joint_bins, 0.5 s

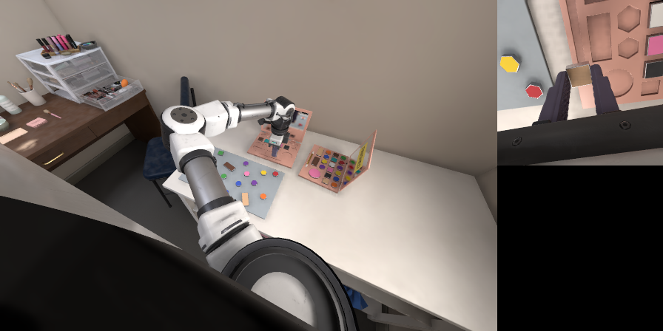R joints -61 101 104 94 -100 -75 -123, 764 145 67, 0 0 -100, 100 5 0, 25. Torso joints 617. Base. Camera 238 32 622, 56 27 -78, 43 -90 0

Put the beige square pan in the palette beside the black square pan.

186 111 130 57 128 120 147 48 129 128 128 128
